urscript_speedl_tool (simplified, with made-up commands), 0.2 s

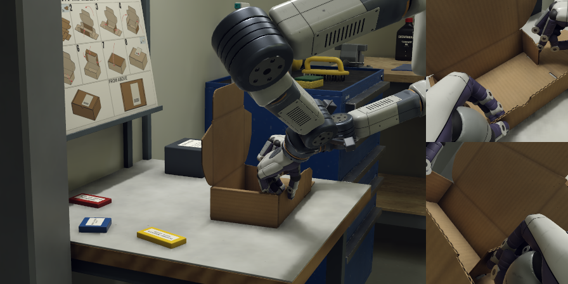R 129 434 1593, -56 80 -19, -76 -60 -25, 0, tips 21 44 80, 18 45 124, 6 43 74, -10 40 66, -22 39 60. L 158 422 1413, 24 92 32, 83 -3 -56, 0, tips 16 -39 124, 20 -53 124, 8 -51 125, -12 -47 121, -26 -49 109. Base. Camera 477, 0 22 98, 100 -1 0

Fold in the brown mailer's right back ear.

right: speedl(in_tool([0.036, 0.049, 0.037, 0.06, -0.42, 0.57]), a=5)
right: rq_move(255)
right: set_thumb([0.000, 0.000, 0.000])
right: set_index([0.000, 0.000, 0.000])
right: set_middle([0.000, 0.000, 0.000])
right: set_ring([0.000, 0.000, 0.000])
right: set_little([0.000, 0.000, 0.000])
left: speedl(in_tool([0.000, 0.000, 0.000, 0.00, 0.00, 0.00]), a=5)
left: rq_move(255)
left: set_thumb([0.000, 0.000, 0.000])
left: set_index([0.000, 0.000, 0.000])
left: set_middle([0.004, 0.002, -0.006])
left: set_ring([0.000, 0.000, 0.000])
left: set_little([0.000, 0.000, 0.000])
set_base([0.000, 0.000, 0.00])
